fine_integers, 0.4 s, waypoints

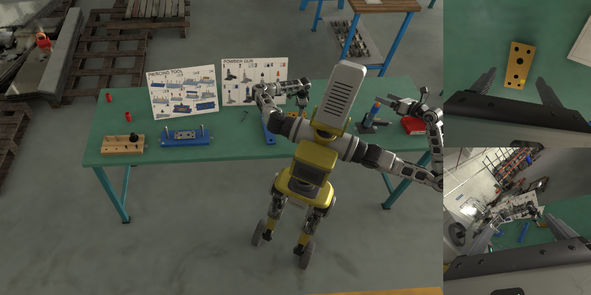R 288 -182 501, 37 91 -20, 83 -42 -36, 110. L 484 210 66, 0 0 -100, 87 50 0, 84. Base. Camera -1000 -26 1518, 54 29 -79, 46 -89 -1
28831,-18197,50077,-17688,-7516,-11091,11000,48441,21046,6640,-15715,-27170,52,8375,0,0,0

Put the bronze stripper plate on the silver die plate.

28816,-18189,50080,-17682,-7519,-11090,11000,48601,21032,4925,-15735,-27214,37,8375,9,-2,-1
